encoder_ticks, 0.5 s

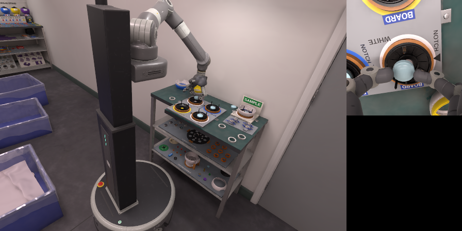R joints -46 73 -48 107 68 54 -153, 550 56 56, -1 0 -100, 4 100 0, 32, tips 0 -30 158, 30 117 164, 0 25 160, -30 110 168. Torso joints 929. Base. Camera -406 -824 674, 55 65 -53, 79 -60 9
1523,2878,1502,3264,2819,2661,310,32,0,-30,158,30,117,164,0,25,160,-30,110,168,929,0,0,2048

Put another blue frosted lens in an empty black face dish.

1520,2877,1511,3257,2823,2649,287,17,0,-28,157,30,117,164,0,23,159,-30,111,167,929,0,0,2048
